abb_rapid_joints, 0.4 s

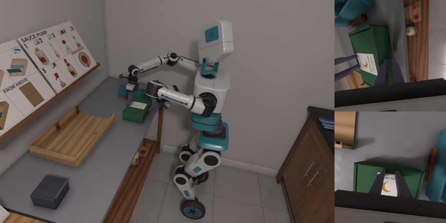R joints 108 -5 -122 49 -58 75 46, 591 -1 87, 9 0 -100, -1 -100 0, 33. L joints 104 7 -113 121 -124 81 31, 437 1 46, 62 0 -79, -79 1 -62, 12. Torso joints 326. Base. Camera 86 1314 972, 14 -82 -56, -97 -22 8
T_ROB_R: MoveAbsJ [107.6,-4.9,-122.2,48.9,-58.0,74.7,46.3], vmax, fine, tool0;
T_ROB_R: g_MoveTo 32.9;
T_ROB_L: MoveAbsJ [104.2,7.5,-113.5,120.8,-124.3,81.2,30.7], vmax, fine, tool0;
T_ROB_L: g_MoveTo 12.1;
Set_torso [326.1];
Set_base [0.0,0.0,0.0];

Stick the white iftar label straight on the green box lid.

T_ROB_R: MoveAbsJ [110.8,-1.4,-122.5,61.3,-58.9,70.9,53.1], vmax, fine, tool0;
T_ROB_L: MoveAbsJ [104.3,7.5,-113.5,120.8,-124.2,81.2,30.6], vmax, fine, tool0;
Set_base [0.0,-0.1,0.0];
